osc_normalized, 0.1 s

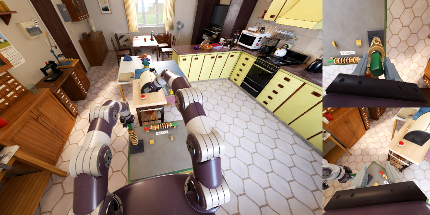R 693 -49 635, 51 50 -70, 71 -71 0, 50. L 571 134 382, 0 0 -100, 24 97 0, 45. Base. Camera 25 -16 1102, 69 -14 -71, -19 -98 0

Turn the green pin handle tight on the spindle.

[0.000, 0.000, 0.000, 0.000, 0.000, 0.000, -0.07, 0.000, 0.002, 0.000, 0.001, 0.001, 0.361, 0.05, 0.000, 0.000, 0.000]
